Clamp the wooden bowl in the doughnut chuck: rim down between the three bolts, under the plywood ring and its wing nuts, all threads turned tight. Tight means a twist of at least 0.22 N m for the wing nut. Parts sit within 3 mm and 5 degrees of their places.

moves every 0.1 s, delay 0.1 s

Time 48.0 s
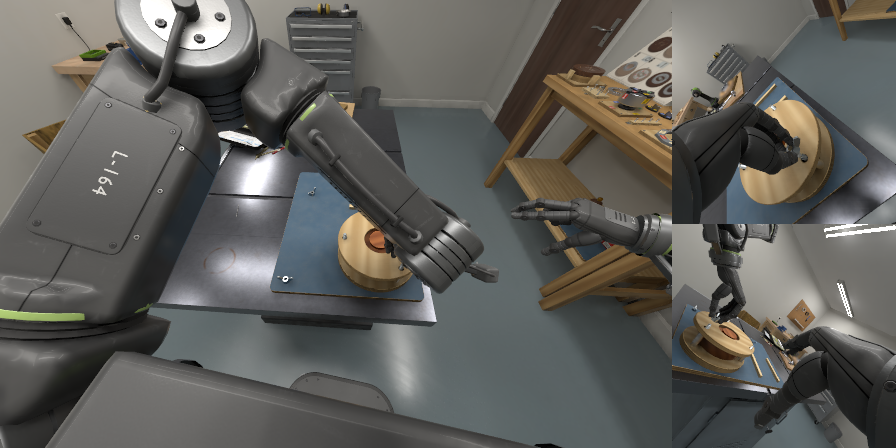C551 R592583313453582533434442548080t512489603i520589604m505590606r491534556l482533550e629554216 L535597308500600500485500401007t513470604i518449606m503453605r490458602l477456592e471516311

hold
Lt502492497
L497504499501500500500t502490497i499509497m500501499e502507503
L496509498503500501500t502488496i499510497m500502499e504512505
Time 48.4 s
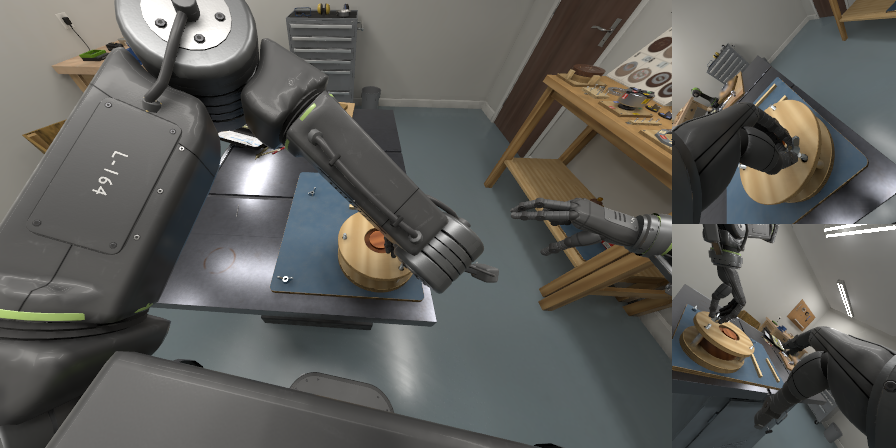C551 R592583313453582533434442548080t512489603i520589604m505590606r491534556l482533550e629554216 L535597308500600501485501401007t513471604i518449606m503453605r490458602l477456592e471516311

L496511498t502486496i499511497e505514506
L498510498t502485495i499512496e505512504
L499508498t501486495
R499499499 L499507499t501489496i500511496
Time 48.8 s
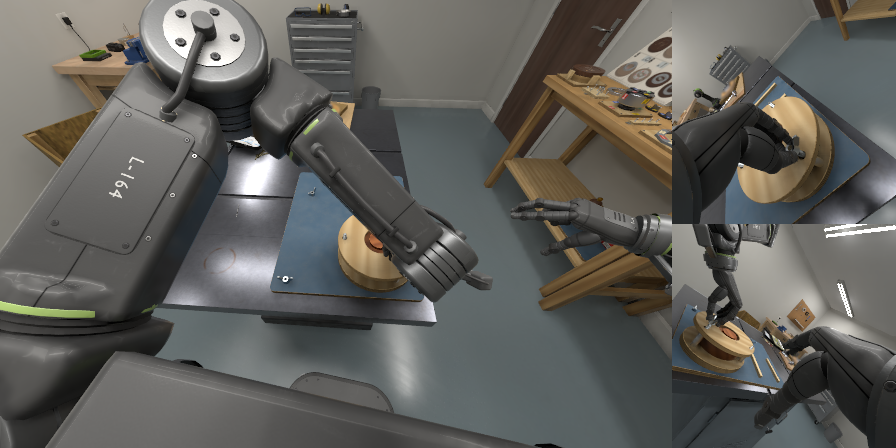C551 R592584313453582533434442548080t512489603i520589604m505590606r491534556l482533550e629554216 L534600307499600503485503401006t513469604i517448607m503453605r490458602l477456592e472520312

L498506499t501491497i500510497
L498506499t501492497m500501499
Li500509497
L499502500t501492498
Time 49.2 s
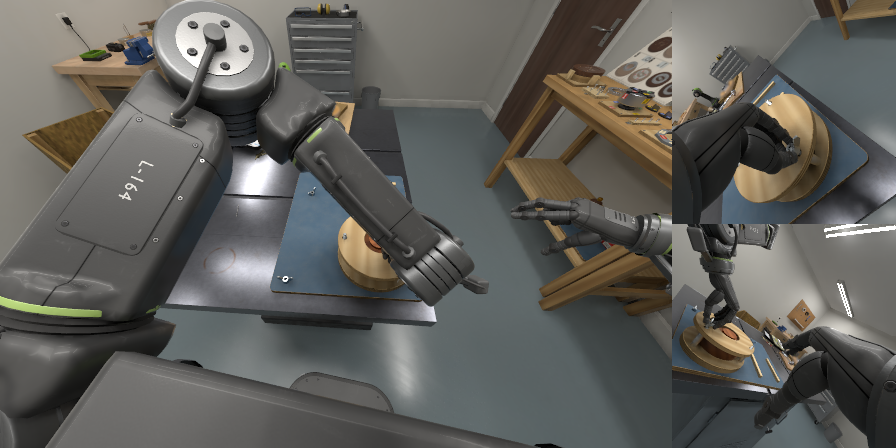C551 R592583313453582533434442548080t512489603i520589604m505590606r491534556l482533550e629554217 L534602307499600503485503401006t513470604i518449606m503454605r490458602l477456592e472521313

Lt501489497
Lt502485495i499511497m500502500
hold
Lt501486495
L499502500500507500500t501489497i499510497m501501500
L498502500500520500500t501491497i499508497m501500500e488492500
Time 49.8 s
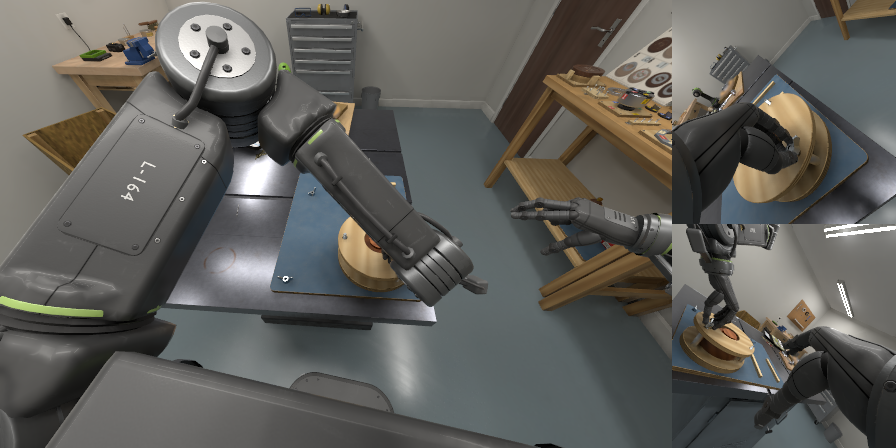C551 R592583314453582533434442548080t512489603i520589604m505590606r491534556l482533550e629554217 L534602307499600503485503401006t513470604i518449607m503454605r490458602l477456592e472522313

L498501500500534500500t501493498m500499500e476488502
L497501501500546500500t501494498i499506498
L497501500500552500500t500493498m500500499e450512515
L497502501500551500500t500489496i500508497m500502499
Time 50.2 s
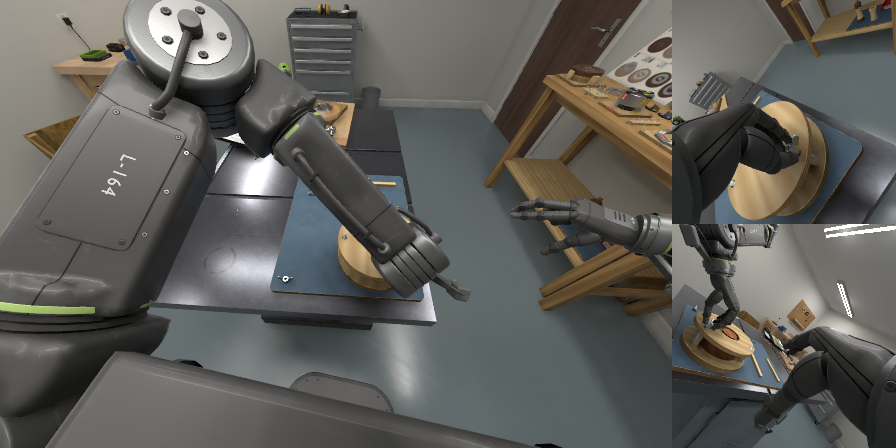C551 R592584314453582533434442548080t512489603i520589604m505590606r491534556l482533550e629554217 L534603308500600503449503414007t514471605i517449606m503453605r490458602l477456592e462519315

L497502501500542500500t499494499i500505499m500501500
L498501500500526500500t499500500i500501500m500499501
Lt499502501i500501500m500498501r500499500l500499500
Lt500503500i500500499m500497500r500498500l500498500
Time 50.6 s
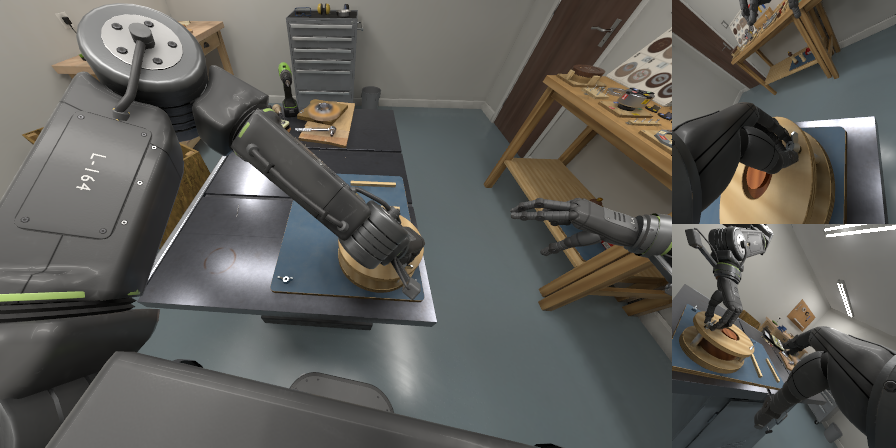C551 R592584313453582533434442548080t512489603i520589604m505590606r491534556l482533550e629554216 L534603308501600503418503443008t514470604i517446607m503454605r490458602l477456592e452522317

L499500499500502499500t501504500i500499499m500497500r500497500l500497500
Lt501504500i500498500m500496500r500496500l500496500
Lt500505500i500495499m500492500r500490500l500492500
Lt499503500i500497499r500489500l499491500
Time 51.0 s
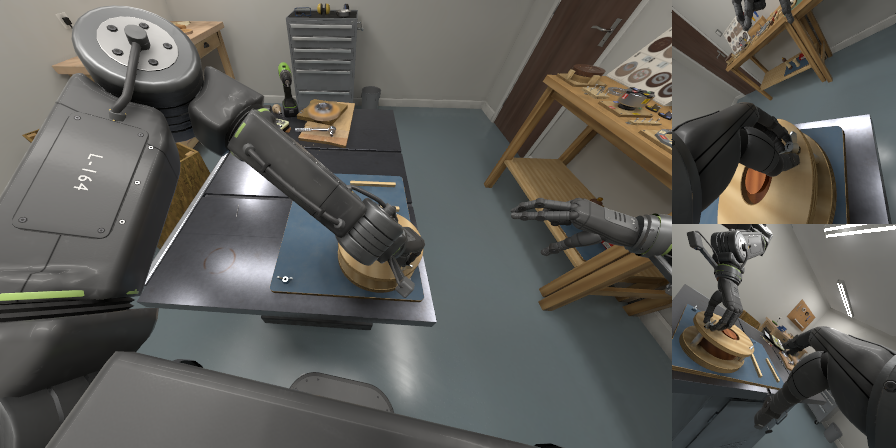C551 R592584313453582533434442548080t512489603i520589604m505590606r491534556l482533550e629554216 L534603308502600503417503445014t514474605i517445606m503450605r490455602l477453592e451523317

Li500499499r500491500l500493500
Lt499501500i500501500l500495500
hold
Li500501500
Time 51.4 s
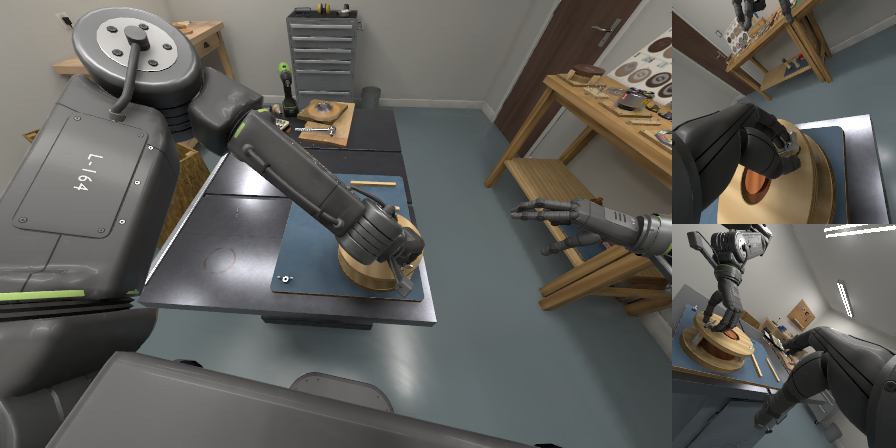C551 R592584313453582533434442548080t512489603i520589604m505590606r491534556l482533550e629554216 L534603308502600503416503445021t513478605i517443605m503444605r490443602l477443592e451523317

hold
hold
hold
Lt500502500i500498500m500497500r500497500l500497500
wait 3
L499497499t500501500i500499500l500499500
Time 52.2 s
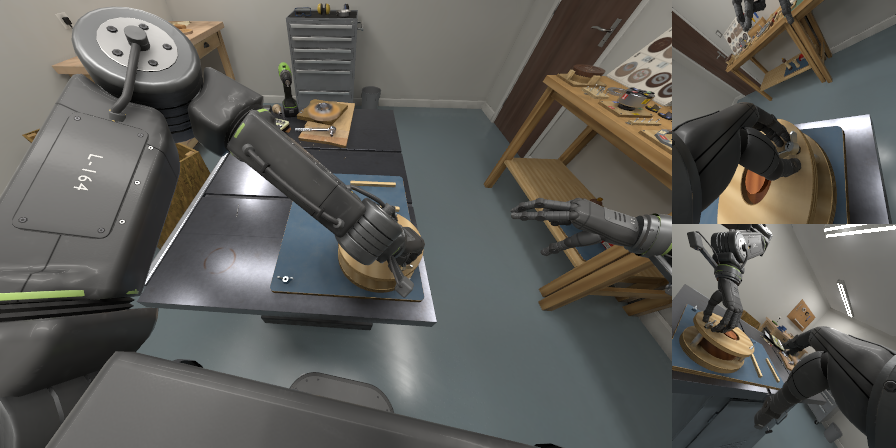C551 R592584313453582533434442548080t512489603i520589604m505590606r491534556l482533550e629554216 L534603308502600503416503445026t513480605i517442605m503441605r490440602l477439592e451523317

L499486499
L497474501500498500500t500501500i500499500
L488470513500489500500
L477475529500478500500
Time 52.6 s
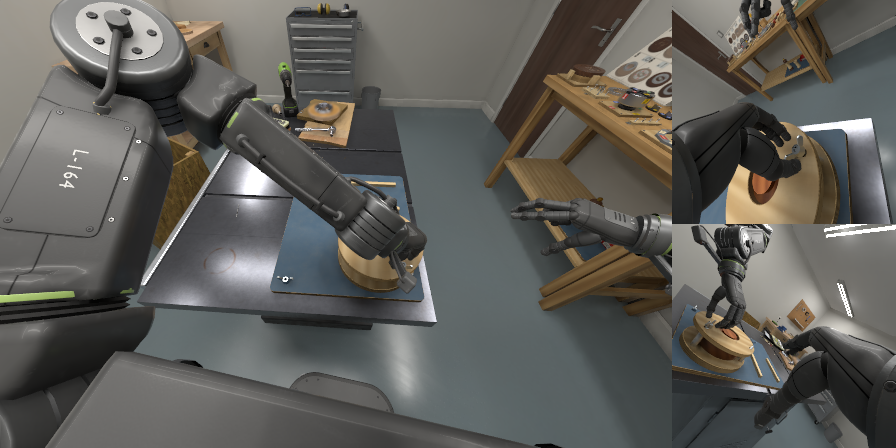C551 R592584313453582533434442548080t512489603i520589604m505590606r491534556l482533550e629554216 L533597309502600503418503443027t513480605i517441605m503441605r490440602l477439592e449518315

L466485546499466500500
L458494559499457500500e478497497
L453499565499452500500e482500498
L451501568500449501500e487501499
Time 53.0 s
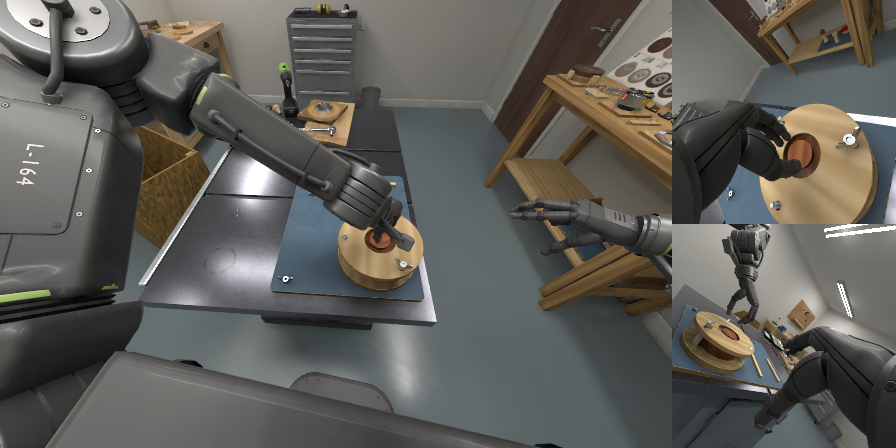C551 R592584313453582533434442548080t512489603i520589604m505590606r491534556l482533550e629554216 L522594326501600502450502413027t513481605i517440605m503441605r490440602l477439592e441517314

L450501568500449501500e491504501
L450501568500448501500e496507503
L450501568500449500500e500509504
L449502568500449500500e508506504
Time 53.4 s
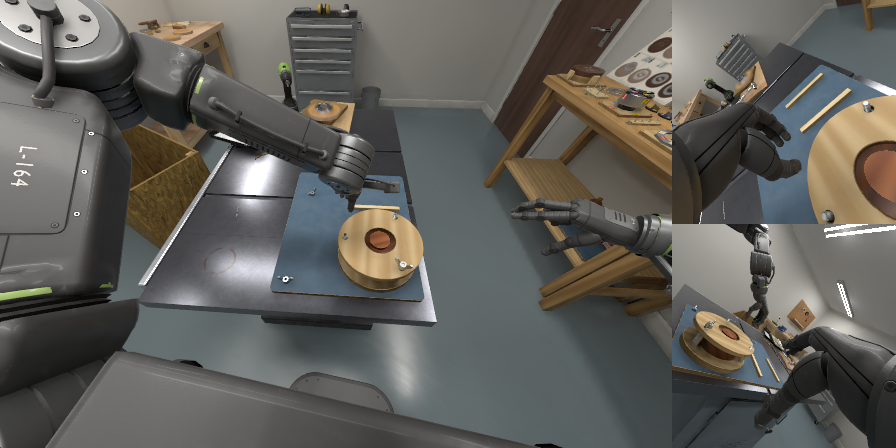C551 R592584313453582533434442548080t512489603i520589604m505590606r491534556l482533550e629554216 L506594349500600500506500400027t513481605i517440605m503441605r490440602l477439592e438518314

L449502569500449500500e515505504
L450501567500449500500e525506506
L454501563501452500500e528510507
L458504557501457500500e529519510
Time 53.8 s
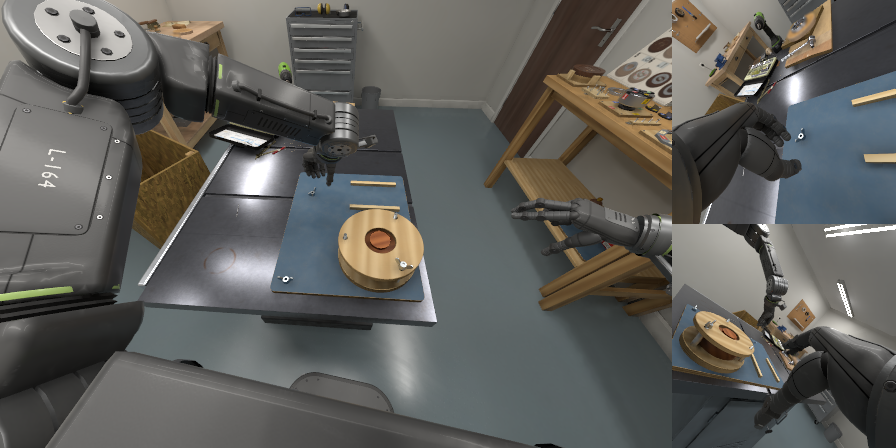C551 R592584313453582533434442548080t512489603i520589604m505590606r491534556l482533550e629554216 L490595371500600499560499420027t513481605i517440605m503441605r490440602l477439592e444520316

L468519543501468500500
L478535529501478500500
L488542515
L494539506
